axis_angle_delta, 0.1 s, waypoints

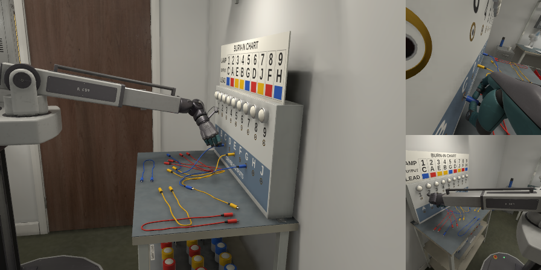R 834 31 89, 46 -6 -89, -12 -99 1, 0, tips 17 38 105, 20 57 103, 7 32 70, -8 29 63, -17 31 56. Base. Camera 398 -1246 469, 26 94 -23, 97 -26 2

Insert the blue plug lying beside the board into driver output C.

position: 0.1 -0.1 0.2; rotation: 0.59 -0.77 0.24 0.5; thumb: 0.5 2.1 -1.6; index: 0.3 -1.6 -1.1; middle: 0.0 0.0 0.0; ring: -0.1 0.0 0.0; little: 0.0 0.0 0.1
base: 0.0 0.0 0.0
